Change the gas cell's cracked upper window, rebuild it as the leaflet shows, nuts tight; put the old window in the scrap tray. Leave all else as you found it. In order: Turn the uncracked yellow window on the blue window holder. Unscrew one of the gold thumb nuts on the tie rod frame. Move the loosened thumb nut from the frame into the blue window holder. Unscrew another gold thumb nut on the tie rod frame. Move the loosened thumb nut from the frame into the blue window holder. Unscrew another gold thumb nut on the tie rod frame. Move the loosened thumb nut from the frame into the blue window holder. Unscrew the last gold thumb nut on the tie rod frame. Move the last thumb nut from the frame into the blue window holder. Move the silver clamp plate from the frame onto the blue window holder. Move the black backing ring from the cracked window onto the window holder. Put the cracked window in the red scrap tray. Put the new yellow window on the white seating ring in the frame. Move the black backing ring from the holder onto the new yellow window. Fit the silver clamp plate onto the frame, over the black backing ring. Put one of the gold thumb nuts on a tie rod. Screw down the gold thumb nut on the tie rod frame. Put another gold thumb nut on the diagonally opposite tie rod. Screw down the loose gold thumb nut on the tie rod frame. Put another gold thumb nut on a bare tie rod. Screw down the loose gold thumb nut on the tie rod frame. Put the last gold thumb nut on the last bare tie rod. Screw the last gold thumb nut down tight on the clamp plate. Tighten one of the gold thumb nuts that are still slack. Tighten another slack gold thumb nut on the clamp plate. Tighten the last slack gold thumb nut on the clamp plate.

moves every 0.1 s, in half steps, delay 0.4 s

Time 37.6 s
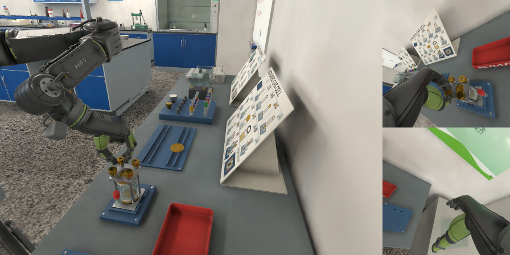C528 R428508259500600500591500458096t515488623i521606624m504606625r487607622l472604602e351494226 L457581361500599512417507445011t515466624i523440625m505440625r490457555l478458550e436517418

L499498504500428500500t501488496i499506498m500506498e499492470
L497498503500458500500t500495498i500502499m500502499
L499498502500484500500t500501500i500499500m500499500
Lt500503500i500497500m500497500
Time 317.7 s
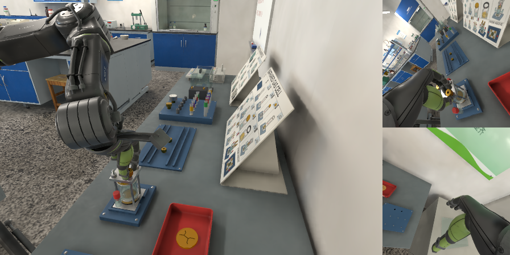C528 R428508259500600500591500458096t515488623i521606624m504606625r487607622l472604602e350494227 L465580349489599510495509401013t515469625i525440626m506442626r490460566l478460559e440509383

L497498503500604500500t501490497m500505498r500500497l500500498e495470549
L497498503499614502500t501488496i498508497m500506498r500500497l500500498
L495498503499616502500t501486495i498509497m500506497r500500497l500499498
L495498503497616500500t501485495r500500497l500499498e488506609
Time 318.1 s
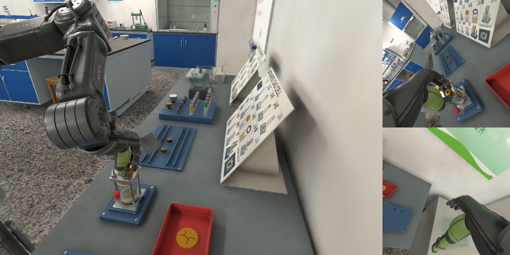C528 R428508258500600500591500458096t515488623i521606624m504606625r487607622l472604602e350494227 L465580349492599512470509405010t516466624i524439626m506442625r490460563l479460557e439505386

L496498502498616499500l500499498e483532630
L496498502498616499500r500499498l500499498e471552641
L496498505500614500500
L498498506500602500500
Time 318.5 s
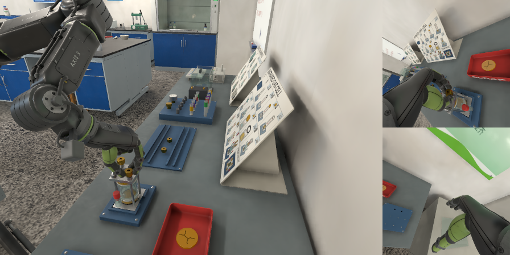C528 R428508259500600500591500458096t515488623i521606624m504606625r487607622l472604602e350494227 L465580349501599514413508452010t516466624i524440625m506443625r490460560l479460555e437501399

L497498503500586500500t500485495r499499499l500499499
L497498503499576502500
L497500503499566502500
L500500503499556502500r500498499e488490514
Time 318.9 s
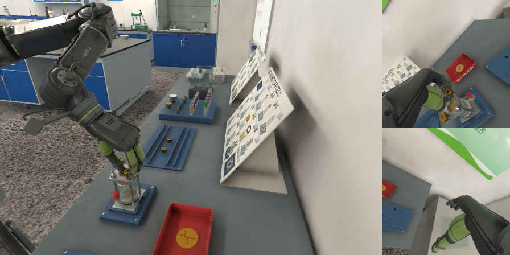C528 R428508259500600500591500458096t515488623i521606624m504606625r487607622l472604602e351494227 L465580350512599507411508545010t516466624i524440626m506443625r490459557l478459552e428510432

L500498503499550502500
L500498503500548500500e499520507
L500500503500550500500e505540504
L500500503500556500500e508548499
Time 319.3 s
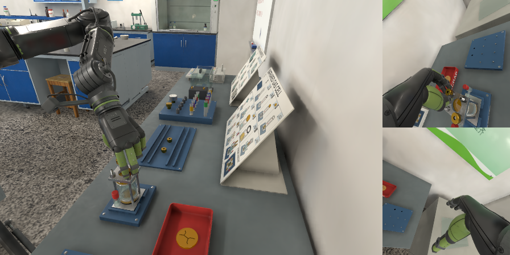C528 R428508259500600500591500458096t515488623i521606624m504606625r487607622l472604602e351494227 L465580350513599499448508585010t515466624i524440626m506442625r490458556l478458551e423510440

L499498502500562500500
L499498502500564500500
L497498500498572499500
L499498502498588499500
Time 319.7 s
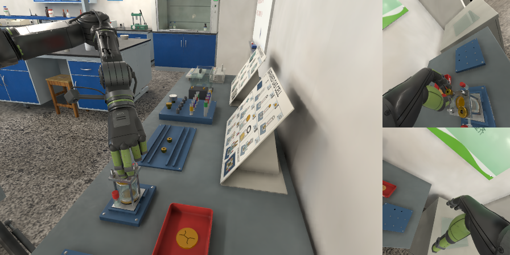C528 R428508259500600500591500458096t515488623i521606624m504606625r487607622l472604602e351494227 L466580350511599494482508598010t515466624i524440626m506442625r490457556l478458551e423517440

L500498500500602500500
L501498498500612500500e553512390
L501498498500616500500
L498498499501618498500e537502368
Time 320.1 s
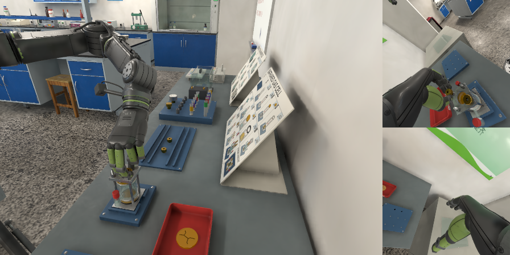C528 R428508259500600500591500458096t515488623i521606624m504606625r487607622l472604602e351494227 L466580350507599488534509594010t515466624i524439626m506442625r490457556l478458551e429522433

L498498499501612498500
L497496500501594498500
Re502502501 L497496500501570498500t500490497i498507497m500504498e505494427
L499496502501540498500t500497499i500502499m500501499
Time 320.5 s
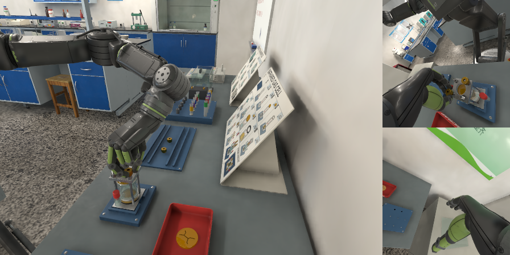C528 R428508259500600500591500458096t515488623i521606624m504606625r487607622l472604602e350494226 L466580349495599485592510537010t515466624i524440626m506442625r490457556l478458551e440524408

Lt500501500i500499500m500499500
L499498504501504498500t500503500i500497500m500497500
Lt500505500i500494500m500494500
L499498502t500506500i500494500m500492500r500501502l500501501
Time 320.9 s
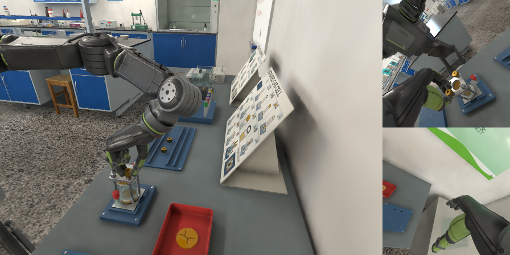C528 R428508259500600500591500458096t515488623i521606624m504606625r487607622l472604602e350494226 L466580349488599490597509476011t515466624i524439625m506442625r490457556l478458551e442524393

Lt500504500i500497500r500502506l501503504
L497498500500494500500m500497500r500502504l501503506
L496494502500474500500i499501500r500502506l500501504
L496492505501448498500r500501505l500500503
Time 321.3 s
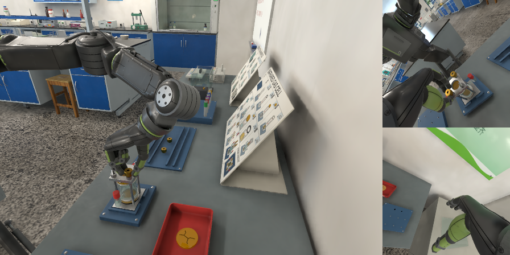C528 R428508259500600500591500458096t515488623i521606624m504606625r487607622l472604602e350493227 L466580349488599491596509472020t515470624i524435625m506437625r490457556l478458551e442523392

Re502502501 L496492505501420498500e493498576
L495492506500400500500l501501502e483494602
L495492506497390500500r500500501l501500502e475498618
Re506504500 L495494503498388499500e460496619
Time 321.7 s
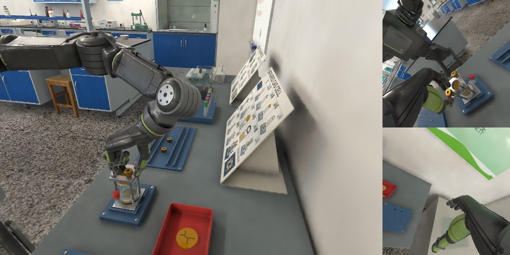C528 R428508259500600500591500458096t515488623i521606624m504606625r487607622l472604602e350493226 L466580349490599490599509486025t515473624i524433625m506433625r490460562l478460557e441524397

L494498500498388499500l500500501
L493500499497392500500e448494600
L494494498497404500500
L496496499498418499500e464480551
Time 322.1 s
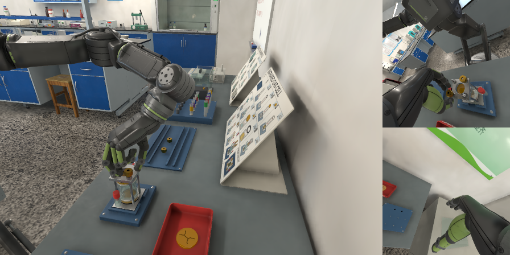C528 R428508259500600500591499458096t515488623i521606624m504606625r487607622l472604602e350493226 L466579350499599487582508557025t515473624i523433626m506433625r490460566l479461559e435522422

L496498499498426499500
L494496498498434499500e481474518
L494496498500442500500
L496496499500444500500e493494508
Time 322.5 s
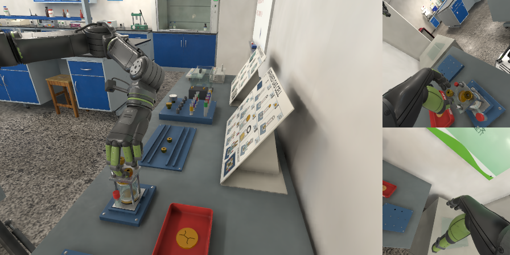C528 R428508259500600500591500458096t515488623i521606624m504606625r487607622l472604602e351494226 L465579350508599490520508598025t515473624i523433626m506433625r490460566l479461560e425520438

L497498497500444500500e500512503
L497500497500438500500
L497498497500434500500
L498494496498432499500
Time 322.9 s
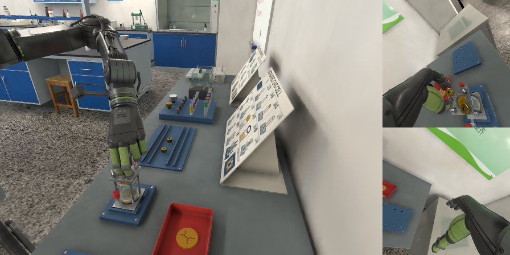C528 R428508259500600500591500458096t515488623i521606624m504606625r487607622l472604602e351494227 L465579350512599495473508596025t515473624i523433626m506433625r490460566l479461560e422516442

L498496496500420497500
L500498494501406498500
L501498496500398500500
L501498496500392500500e552490381
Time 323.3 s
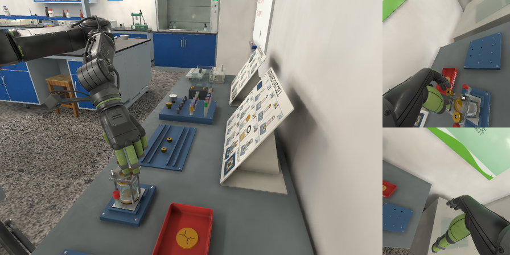C528 R428508259500600500591500458096t515488623i521606624m504606625r487607622l472604602e351494227 L465579350513599502432507573025t515473624i523433626m506433625r490460566l479461560e424517439

L500498497503388500500
L498496499503388500500e534492376
L497500497503388503500e520468379
L498502499503388503500e504442382
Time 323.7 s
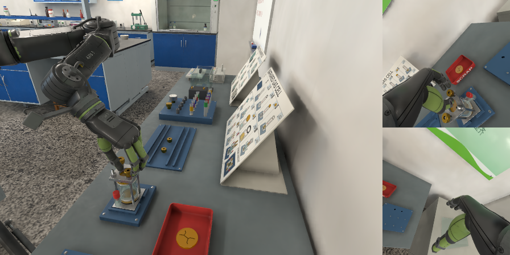C528 R428508259500600500591500458096t515488623i521606624m504606625r487607622l472604602e351494227 L465579350509599509401508511025t515473624i523433626m506433625r490460566l479461560e435517421

L500500503503388500500e495448393
L500498503501388498500i500502500e494478415
L502500501500410500500t500496501i500505500m500504501e497500442
L500502503500444503500i500505500
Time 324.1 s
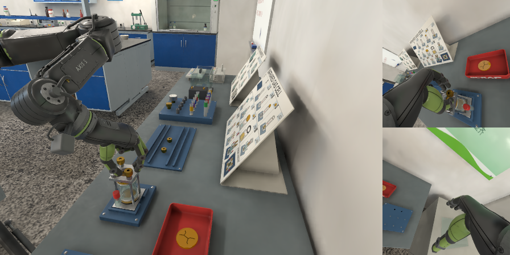C528 R428508259500600500591500458096t515488623i521606624m504606625r487607622l472604602e351494227 L465580349499599513425508434025t515473624i523433626m506433625r490460566l479461560e440510396

L499500502500474500500t500496500i500506500m500505500
L497500503500492500500t500494500i500506500m500506500
Lm500506500
Lt499500500i500500499m500505500
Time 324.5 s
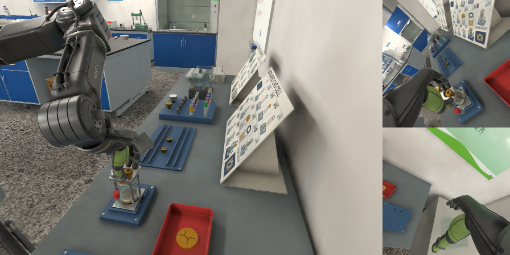C528 R428508259500600500591500458096t515488623i521606624m504606625r487607622l472604602e351494226 L465580349490599510488509401021t515472624i523437626m506434626r490460566l479461560e439508383

Lt500493497i499505498m500502498l500500499
L497498500500518500500t501486495i499508497m500504497r500500497l501500497
L497498500500544500500
L496498502500574500500r500500497l501499497e495472524
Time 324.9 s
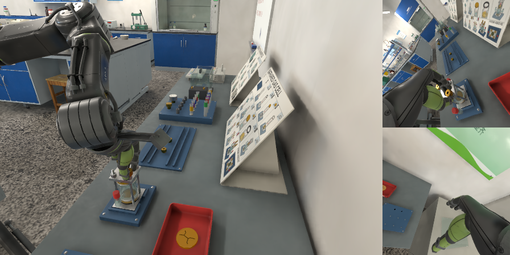C528 R428508259500600500591500458096t515488623i521606624m504606625r487607622l472604602e351494226 L465580349489599509495509401013t515469625i524440626m506441626r490460566l479461560e440508383

L496496502498600499500t501488497i498508498r500500497l501500497
L496496502500612500500l500500498
L496498502500614500500t501486496i498509497m499505498r500500497l500500498
L495498503499616502500t501484494i498510496m499506497r500500497l500500498e489500604
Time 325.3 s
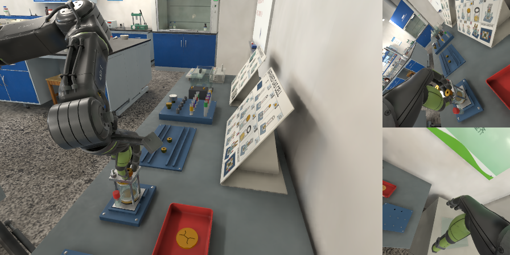C528 R428508259500600500591500458096t515488623i521606624m504606625r487607622l472604602e351494226 L465580349491599512473509404011t516467624i525441625m507441625r490460563l479461557e439505386

L495498503499616502500t501483494i498511496l500499498e485530627
L496498505498616499500r500499498l500499498e473550641
L498498506498616499500t501485495
L498498506498606499500
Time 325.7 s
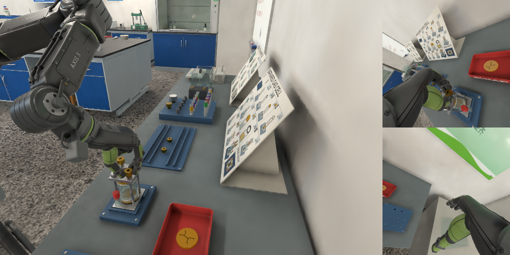C528 R428508259500600500591500458096t515488623i521606624m504606625r487607622l472604602e351494227 L465580349502599514410508457011t516467624i524441626m506441625r490460560l479460554e437501404

L498498506498588499500r499499499l500499499
L499498504499578502500
L500500503500570503500
L500498503499558502500i497512496m500505498r500499499
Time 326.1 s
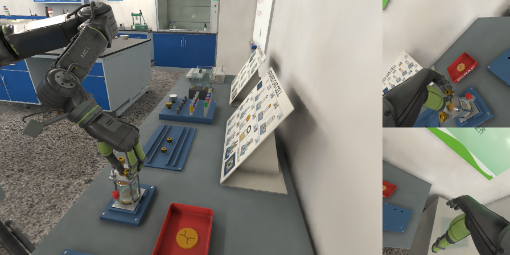C528 R428508259500600500591500458096t515488623i521606624m504606625r487607622l472604602e351494226 L465581350512599507409508541010t516466624i525441626m506442624r490459558l479459552e428510431

L502498504499548502500
L502498504500546500500e499512504
L500498503500548500500e502534507
L500498503500552500500e507544501
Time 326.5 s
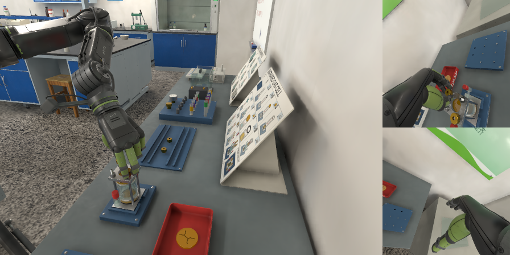C528 R428508259500600500591500458096t515488623i521606624m504606625r487607622l472604602e351494226 L465581350513599500446508584010t516466624i525441626m506442624r490459557l478459551e423510440

L500498503500558500500
L500498503499560502500
L499498502499564502500
L499498502500580500500
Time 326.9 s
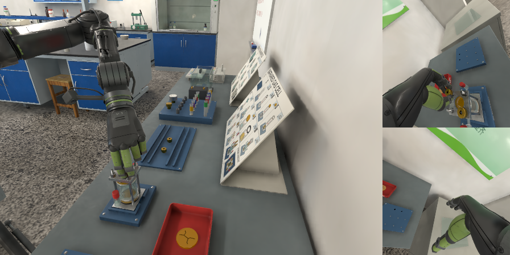C528 R428508259500600500591500458096t515488623i521606624m504606625r487607622l472604602e351494227 L465581350513599495475508597010t516466624i525441626m506442625r490458556l478459551e422514441

L500498500500596500500t500486495m500505498r500499499
L501500498500608500500t500485495
L501500498501614498500e550508382
L498498499501616498500
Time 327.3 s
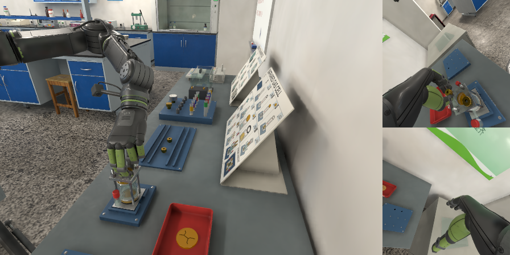C528 R428508259500600500591500458096t515488623i521606624m504606625r487607622l472604602e351494226 L465580350508599489520509598010t516466624i525441626m506442625r490458556l478459551e426520437

L498496499501616498500
L498496499501604498500e519498384
L497496500503582500500t502486496i497511496
L499496502503552500500t501494498i499505498m500502499
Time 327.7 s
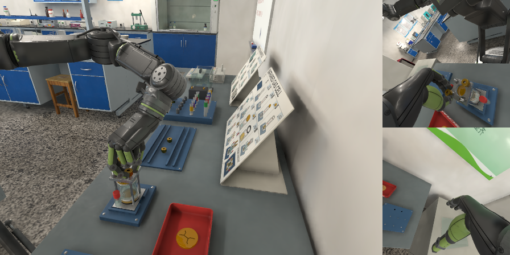C528 R428508259500600500591500458096t515488623i521606624m504606625r487607622l472604602e351494227 L466581350497599486588509546010t515466624i524441626m506441625r490457556l478459551e439524411

L497498503501524498500t500501500i500499500m500499500
Lt499502500i500497500m500497500
Lt499504500i500495500m500495500
Lt500506500i500492500m500493500r500501502l500501502
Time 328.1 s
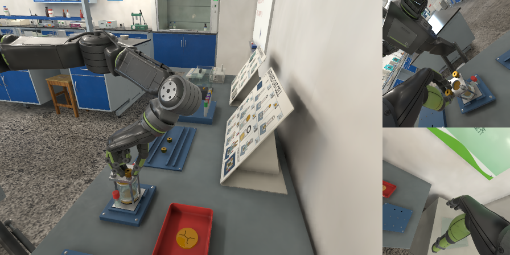C528 R428508259500600500591500458096t515488623i521606624m504606625r487607622l472604602e351494227 L466580349488599490597510479011t515467624i524441626m506442625r490457556l478459551e442524393

Li500494500r500502506l501502505
Lt500502500i500497500r500501504l500501504
Lm501499500r500502504
Lt500499500r500501505l500500502
